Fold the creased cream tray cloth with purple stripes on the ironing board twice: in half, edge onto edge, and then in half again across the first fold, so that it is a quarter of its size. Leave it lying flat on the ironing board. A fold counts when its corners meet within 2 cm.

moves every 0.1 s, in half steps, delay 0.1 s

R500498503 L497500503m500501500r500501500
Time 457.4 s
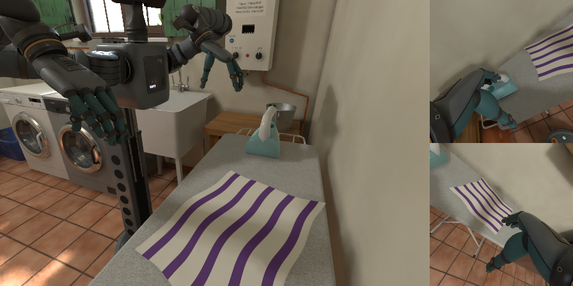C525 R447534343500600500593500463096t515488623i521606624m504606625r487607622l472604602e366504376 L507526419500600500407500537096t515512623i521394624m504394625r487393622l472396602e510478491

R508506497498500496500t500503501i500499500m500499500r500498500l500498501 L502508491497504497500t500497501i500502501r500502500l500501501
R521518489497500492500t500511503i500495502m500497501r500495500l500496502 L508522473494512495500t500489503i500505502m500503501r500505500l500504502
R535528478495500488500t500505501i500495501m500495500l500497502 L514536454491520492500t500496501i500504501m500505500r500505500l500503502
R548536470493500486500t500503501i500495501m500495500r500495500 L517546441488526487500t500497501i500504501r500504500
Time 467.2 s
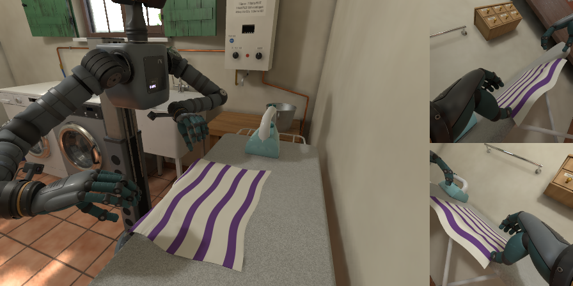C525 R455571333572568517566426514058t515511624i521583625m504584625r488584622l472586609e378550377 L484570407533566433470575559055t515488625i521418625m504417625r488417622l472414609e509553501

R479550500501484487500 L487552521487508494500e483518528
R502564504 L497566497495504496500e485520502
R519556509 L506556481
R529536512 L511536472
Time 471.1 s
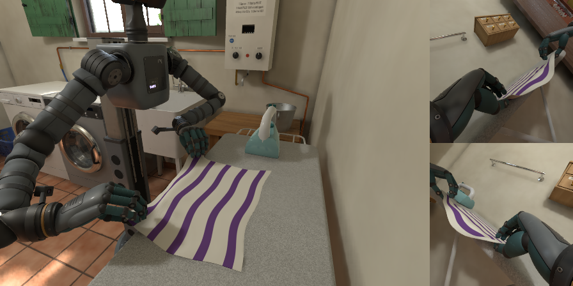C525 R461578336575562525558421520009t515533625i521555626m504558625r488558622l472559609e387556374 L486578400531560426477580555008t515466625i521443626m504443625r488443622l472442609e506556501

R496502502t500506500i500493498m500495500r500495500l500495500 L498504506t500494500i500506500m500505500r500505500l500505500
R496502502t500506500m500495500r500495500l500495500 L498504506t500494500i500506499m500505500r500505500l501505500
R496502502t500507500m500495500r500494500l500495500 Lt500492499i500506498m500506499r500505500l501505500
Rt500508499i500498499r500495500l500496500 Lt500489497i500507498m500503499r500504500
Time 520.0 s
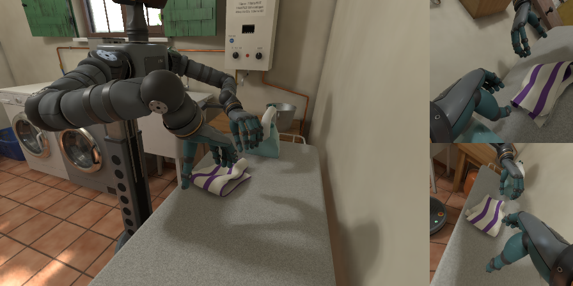C525 R497561350501600501562499578096t515488623i521606624m504606626r487607622l472604602e423526349 L526568395517584448474555579045t515483624i521423625m504423625r488422622l472420609e517537508

L507518477
L505522483
L503520484
L499512492
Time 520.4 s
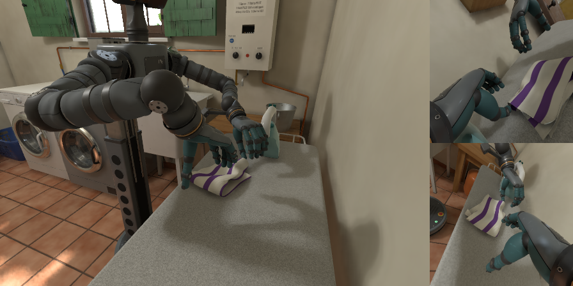C525 R497561350501600501562499578096t515488623i521606624m504606626r487607622l472604602e423526349 L529573389517584449473554580045t515483624i521423625m504423625r488422622l472420609e517539501

L498502499
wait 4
R499498504
hold
hold
R499498504
hold
hold
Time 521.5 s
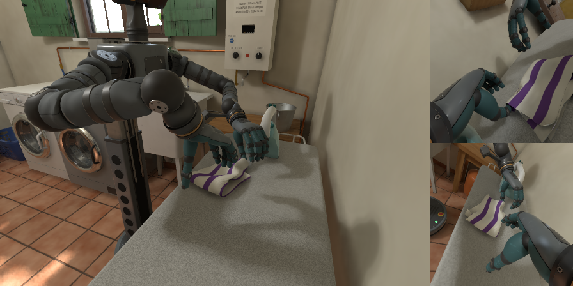C525 R497561350501600501562499578096t515488623i521606624m504606626r487607622l472604602e423526349 L529574388517584448473554580045t515483624i521423625m504423625r488422622l472420609e516540500

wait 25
L499500502
L497504497
L494508492
L494510489
L495510490e497502482
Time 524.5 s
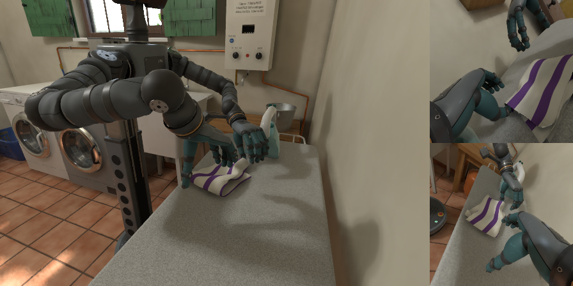C525 R497561350501600501562499578096t515488623i521606624m504606626r487607622l472604602e423526349 L528575387517584448473554580045t515483624i521423625m504423625r488422622l472420609e516541498

L497506492
L497502495
L501502496500498500500
L505500497500496500500
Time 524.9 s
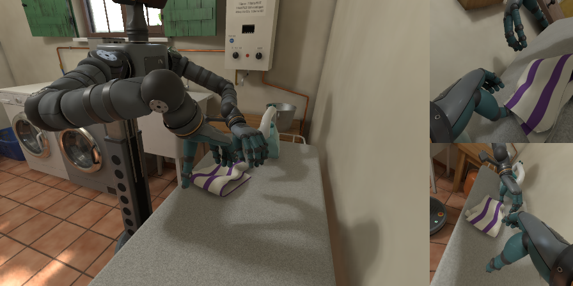C525 R497561350501600501562499578096t515488623i521606624m504606626r487607622l472604602e423526349 L528577385517584449473554580045t515483624i521423625m504423625r488422622l472420609e515542496

L508500494498494499500
L511500491498492499500
L511500491500492500500
L512500492500492500500
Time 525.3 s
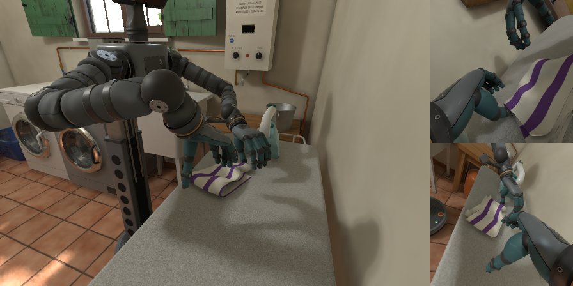C525 R497561350501600501562499578096t515488623i521606624m504606626r487607622l472604602e423526349 L530577383520584449470555578045t515483624i521423625m504423625r488422622l472420609e514543493

L512500492500492500500
L511498494500492500500
L506496500
L502494507498496499500t500501501
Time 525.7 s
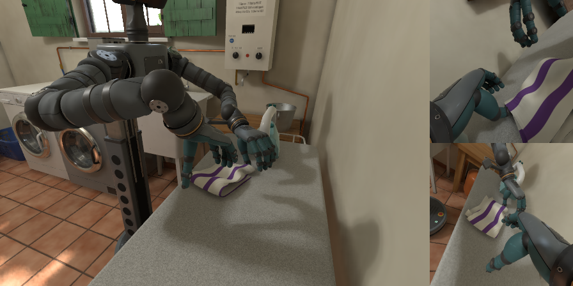C525 R497561350501600501562499578096t515488623i521606624m504606626r487607622l472604602e423526349 L533577380523584451465554577045t515483624i521423625m504423625r488422622l472420609e513544490

L504492520498492499500t500501500
L503492530500490500500
L499490534500494500500t500499500
L494486534500496500500
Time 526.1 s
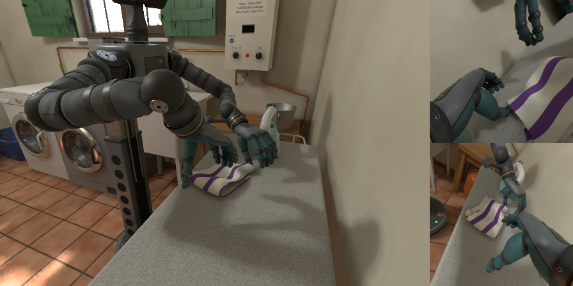C525 R497561350501600501562499578096t515488623i521606624m504606626r487607622l472604602e423526349 L534576384525584452461554574046t515484624i521423625m504423625r488422622l472420609e513545493

L484476536
L476470540e509486532
L468472539e508486531
L463478539e505492531
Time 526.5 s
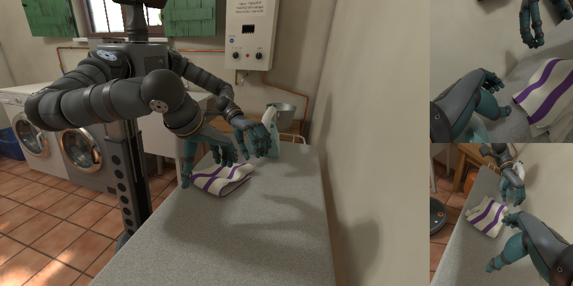C525 R497561350501600501562499578096t515488623i521606624m504606626r487607622l472604602e423526349 L531571392526584452460555574045t515483625i521423625m504423625r488422622l472420609e514544500

L457482540500504500500
L453484541500508500500
L454490537500510500500
L462496528500508500500
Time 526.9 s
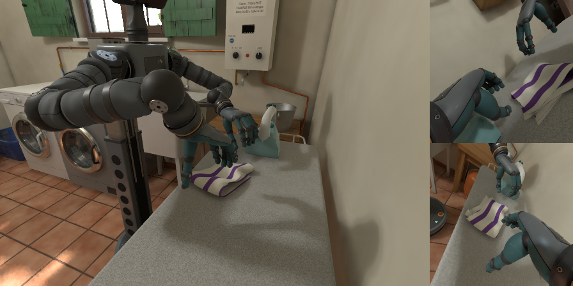C525 R497561350501600501562499578096t515488623i521606624m504606626r487607622l472604602e423526349 L522567400525584451462555575045t515483625i521423625m504423625r488422622l472420609e514543508

L478498516
L492498506500502500500
hold
hold
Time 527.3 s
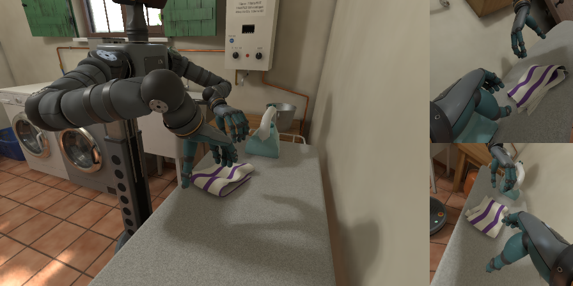C525 R497561350501600501562499578096t515488623i521606624m504606626r487607622l472604602e423526349 L516566403523584450465555576045t515483625i521423625m504423625r488422622l472420609e514543511

hold
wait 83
R499500523495504509500 L504500514497502500500
R500500543493510517500 L509500526494502498500
R502500555490512523500 L511498533493502496500
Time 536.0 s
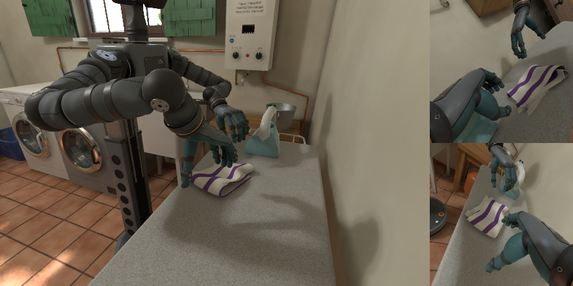C525 R497561352498600499563502577096t515488623i521606624m504606626r487607622l472604602e424526349 L517566404523583450466555576045t515483625i521423625m504423625r488422622l472420609e514543513

R503502564488512526500 L510498531494502498500
R504504568488512526500 L505500518
R507506570489512525500
R510510567494510519500
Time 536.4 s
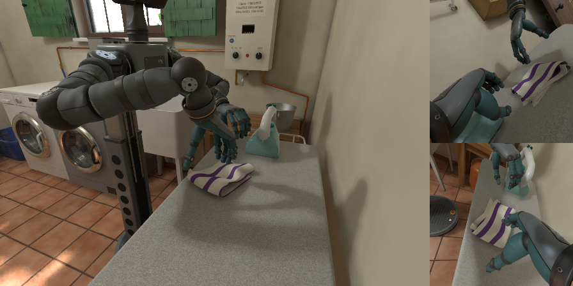C525 R497562365479597491568521570096t515488623i521606624m504606626r487607622l472604602e429526350 L519566410524581446468559574045t515483625i521423625m504423625r488422622l472420609e512544520

R514512563495506512500
R513520552498504506500
R511528536
R507534525
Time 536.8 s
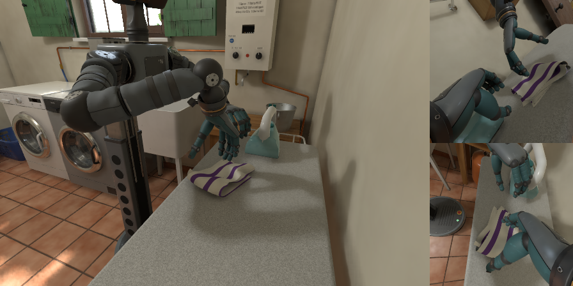C525 R499565378468594488569531565096t515488623i521606624m504606626r487607622l472604602e437528352 L519566409524581446468559574045t515483625i521423625m504423625r488422622l472420609e512544520

R506534521
R502528513
R500522506
R499516502
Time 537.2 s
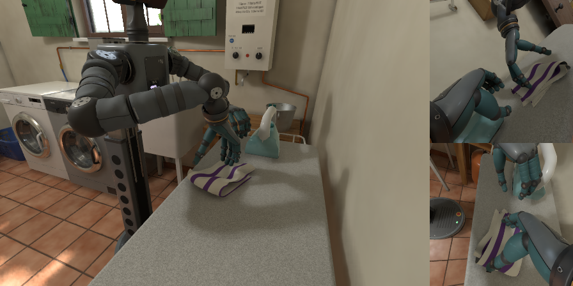C525 R501572382468594489569531565096t515488623i521606624m504606626r487607622l472604602e439531353 L519566409524581446468559574045t515483625i521423625m504423625r488422622l472420609e512544520

R499512502
R496506502
R493502502 L500500500
R490500502 L505500491498502499500
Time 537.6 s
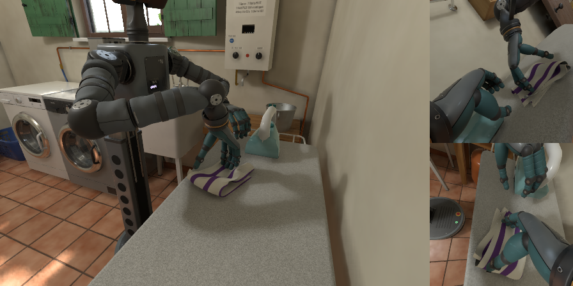C525 R501575382468594489569531565096t515488623i521606624m504606625r487607622l472604602e438532353 L519566409524581446468559574045t515483625i521423625m504423625r488422622l472420609e512544520

R486500504 L510502480497504500500
R485500505m501499500 L514504475497504500500
R485500505 L514504475e507496477
R485500505 L514502475497504497500e507496477
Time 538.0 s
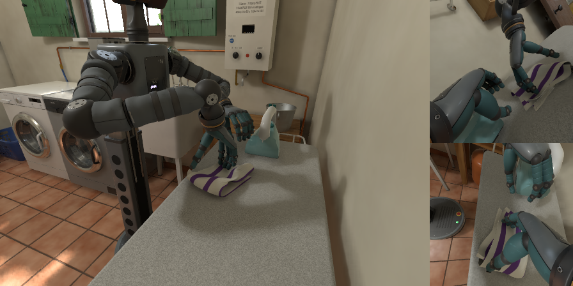C525 R498575382469594489569531565096t515488623i521606624m503607625r487607622l472604602e436532352 L521567405523580445469560574045t515483625i521423625m504423625r488422622l472420609e512544517

R485500505 L514502475e506498478
R488500505 L513502477497502500500e504500477
R490500505 L510502480497502500500
L506502490498502499500
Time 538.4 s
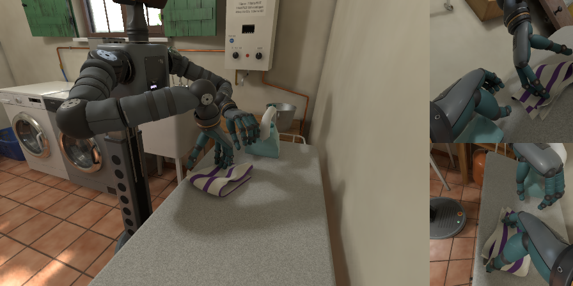C525 R496575383469594489569531565096t515488623i521606624m504606625r487607622l472604602e433531352 L525567399522579443471561574045t515483625i521423625m504423625r488422622l472420609e514543512

L501500498
hold
hold
hold
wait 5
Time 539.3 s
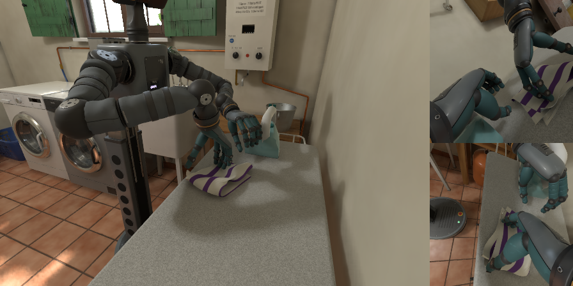C525 R495575383469594489570531565096t515488623i521606624m504606626r487607622l472604602e433531352 L526568397522579442472562574045t515483625i521423625m504423625r488422622l472420609e514543510

Rm501499501
hold
hold
hold
hold
hold
hold
Rm501500500
hold
hold
hold
hold
Rm501500499
hold
hold
hold
hold
Rm500499501
hold
hold
hold
hold
hold
Rm500500501
hold
hold
hold
Rm500500499
hold
hold
hold
hold
hold
hold
hold
hold
Rm500500501
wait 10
Rm500500499
hold
hold
hold
hold
Rm500500501
hold
hold
hold
hold
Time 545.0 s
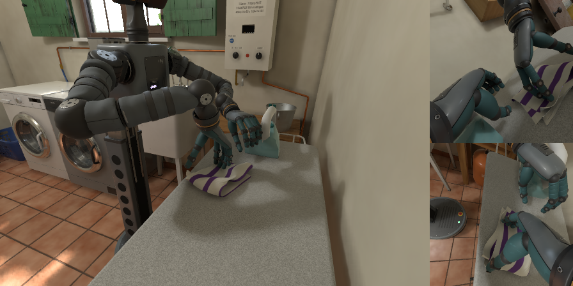C525 R495575383469594489569531565096t515488623i521606624m504606625r487607622l472604602e433531352 L526568397522579442472562574045t515483625i521423625m504423625r488422622l472420609e514543510

hold
hold
hold
hold
hold
hold
hold
Rm500501500
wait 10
Rm500500499
hold
hold
hold
hold
Rm500500501
hold
hold
hold
hold
R494500500 L486496519497502500500
R492500501 L471492536
R489500501 L468490546496502499500
R487500499 L469490550496504499500
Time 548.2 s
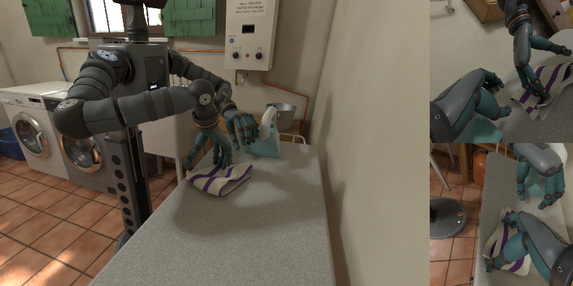C525 R495575383469594489569530565096t515488623i521606624m504608625r487607622l472604602e432531352 L523567401521578441473562573045t515483625i521423625m504423625r488422622l472420609e513544514

R486500498 L475492553496508499500
R489500498 L479492554494510498500
R493494499m501498501 L484492555494512498500
R497488500 L487492555494514498500
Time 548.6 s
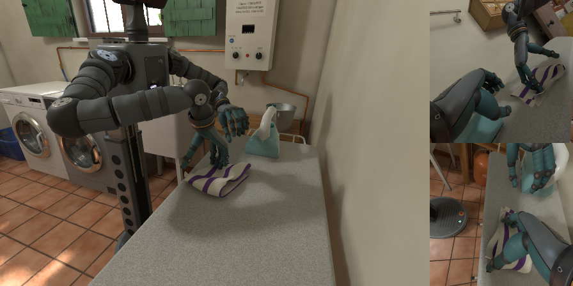C525 R492575382469594489569530565096t515488623i521606624m504608625r487607622l472604602e430531351 L517565412520575437477566572045t515483625i521423625m504423625r488422622l472420609e509544527

R504472495 L491494553493514499500
R512460489 L494496546493514499500
R529466483501498496500m499500499 L497498527
R543480479504496490500
